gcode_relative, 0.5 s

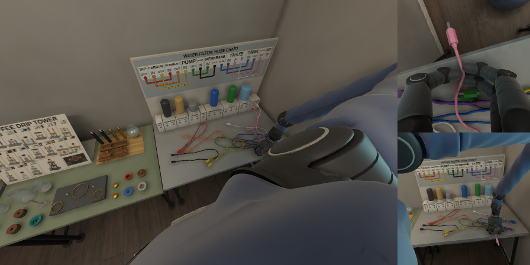R 271 -724 1, 0 0 -100, 59 81 0, 0, tips 0 -13 157, 15 6 159, -15 6 159. Base. Head -34 52. Camera 114 -54 905, 51 -35 -79, -57 -82 0

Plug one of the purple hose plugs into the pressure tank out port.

G91 G1 X4.2 Y3.7 Z27.3 A-0.4 B0.3 C-1.0 S0.0
